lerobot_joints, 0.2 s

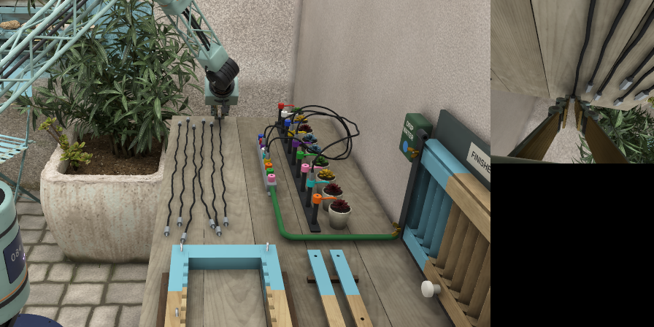R joints -32 46 98 79 37 54, 722 672 40, 0 71 -71, -100 -1 -2, 14. Torso joints 38. Base. Camera 659 -1165 756, 9 89 -45, 100 -7 5
{"j1.pos": -32.1, "j2.pos": 46.3, "j3.pos": 97.5, "j4.pos": 79.5, "j5.pos": 37.4, "j6.pos": 53.6, "grip.pos": 8, "t1.pos": 37.6, "forward.pos": 0.0, "left.pos": 0.0, "turn_left.pos": 0.0}

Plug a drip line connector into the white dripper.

{"j1.pos": -33.0, "j2.pos": 43.8, "j3.pos": 97.3, "j4.pos": 74.6, "j5.pos": 34.7, "j6.pos": 48.4, "grip.pos": 0, "t1.pos": 37.8, "forward.pos": 0.1, "left.pos": 0.0, "turn_left.pos": 0.0}
